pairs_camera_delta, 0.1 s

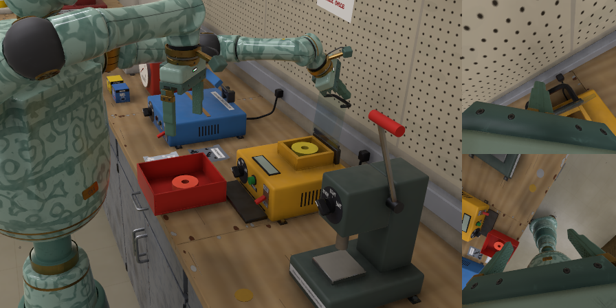R -94 -72 1088, -2 89 46, -38 42 -83, 110. L 339 -175 1579, 64 53 55, -21 82 -54, 0. Camera 861, 2 -89 -46

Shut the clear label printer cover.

R: position x=-1 y=+0 z=+0 | L: position x=-27 y=+3 z=-10 rotation rx=-0.1 ry=+0.0 rz=+0.1 grip=+1
